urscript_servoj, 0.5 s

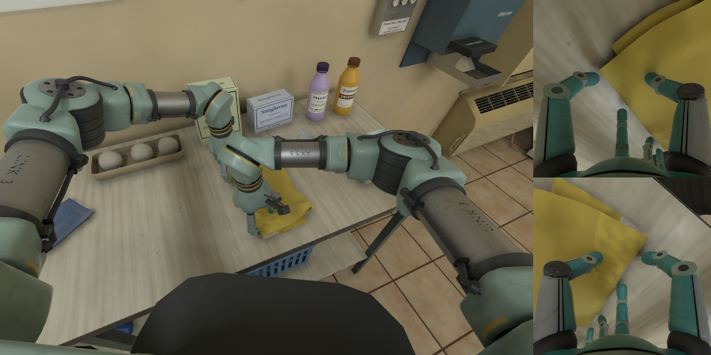R joints 76 2 -94 92 -142 110 117, 433 61 892, 4 -8 -100, -48 88 -9, 63, tips 0 -39 147, 34 20 146, -34 19 147. L joints 89 24 -112 72 -104 76 -37, 598 159 890, 3 -7 -100, 48 -88 7, 73, tips 0 44 147, 39 -22 147, -39 -22 147. Torso joints 421. Base. Head 5 50. Camera 104 8 1451, 64 5 -77, 9 -100 0
servoj([1.3316, 0.0322, -1.6461, 1.6123, -2.4818, 1.9234, 2.0506]) # right
rq_move(142) # right
set_thumb([0.000, -0.039, 0.147]) # right
set_index([0.034, 0.020, 0.146]) # right
set_middle([-0.034, 0.019, 0.147]) # right
servoj([1.5496, 0.4252, -1.9473, 1.2521, -1.8171, 1.3293, -0.6435]) # left
rq_move(124) # left
set_thumb([0.000, 0.044, 0.147]) # left
set_index([0.039, -0.022, 0.147]) # left
set_middle([-0.039, -0.022, 0.147]) # left
set_torso([0.421])
set_base([0.000, 0.000, 0.0000])
set_head([0.0863, 0.8729])

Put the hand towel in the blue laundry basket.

servoj([1.3101, 0.0288, -1.6598, 1.5935, -2.4884, 1.8997, 2.0325]) # right
set_thumb([0.000, -0.040, 0.147]) # right
servoj([1.5230, 0.4163, -1.9463, 1.2299, -1.8218, 1.3109, -0.6274]) # left
rq_move(122) # left
set_thumb([0.000, 0.045, 0.147]) # left
set_middle([-0.039, -0.023, 0.147]) # left
set_base([0.000, 0.000, -0.0001])
